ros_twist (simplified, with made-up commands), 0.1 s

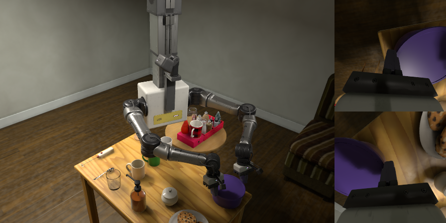R 672 -1 94, 26 0 -97, 5 -100 1, 0. L 663 196 95, 26 2 -97, 5 -100 -1, 0. Base. Camera 1414 -614 1118, -78 36 -51, 41 91 2

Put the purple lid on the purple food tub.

right_twist: {linear: {x: 0.002, y: 0.002, z: -0.004}, angular: {x: 0.00, y: 0.00, z: 0.00}}
right_gripper: {position: 0.000}
left_twist: {linear: {x: 0.000, y: 0.000, z: 0.000}, angular: {x: 0.00, y: 0.00, z: 0.00}}
left_gripper: {position: 0.000}
cmd_vel: {linear: {x: 0.000, y: 0.000}, angular: {z: 0.00}}
